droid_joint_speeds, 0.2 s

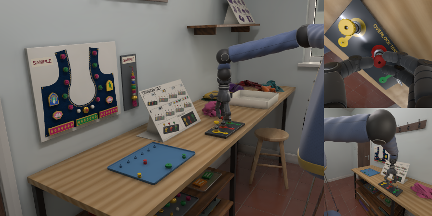R joints 91 64 -104 95 -77 -1 163, 726 -548 67, -1 0 -100, 74 -68 -1, 16, tips 0 -20 158, 15 18 160, -15 18 159. Torso joints 729. Camera 3 915 581, 61 -75 -26, -78 -62 -4

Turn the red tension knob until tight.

[0.00, 0.01, 0.00, 0.01, 0.00, -0.03, 0.03, 0.99, 0.000, 0.000, 0.000, 0.000, 0.000, 0.000, 0.000, 0.000, 0.000, 0.001]
